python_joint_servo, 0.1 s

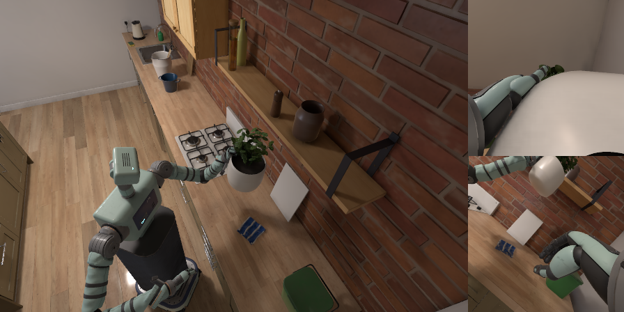R joints 11 58 -11 125 103 -48 -5, 398 -170 295, 22 52 -83, 54 64 54, 14, tips 13 26 105, 18 53 105, 3 53 105. L joints 34 37 16 118 14 -8 28, 474 322 683, 92 -17 35, 36 3 -93, 0, tips 54 -81 67, 19 -35 52, 4 -32 54. Torso joints 451. Camera 697 -514 1590, -21 65 -73, 94 34 3
right.servo_j([0.191, 1.018, -0.187, 2.188, 1.796, -0.840, -0.087])
right.gripper.move(0.014)
right.move_thumb(0.013, 0.026, 0.105)
right.move_index(0.018, 0.053, 0.105)
right.move_middle(0.003, 0.053, 0.105)
left.servo_j([0.590, 0.640, 0.282, 2.064, 0.247, -0.146, 0.485])
left.gripper.move(0.000)
left.move_thumb(0.054, -0.081, 0.067)
left.move_index(0.019, -0.035, 0.052)
left.move_middle(0.004, -0.032, 0.054)
torso.move(0.451)

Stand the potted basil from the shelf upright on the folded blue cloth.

right.servo_j([0.182, 1.019, -0.180, 2.192, 1.800, -0.838, -0.093])
right.move_index(0.017, 0.053, 0.105)
right.move_middle(0.004, 0.053, 0.105)
left.servo_j([0.511, 0.531, 0.244, 2.043, 0.154, 0.023, 0.395])
left.move_index(0.019, -0.040, 0.047)
left.move_middle(0.004, -0.039, 0.048)
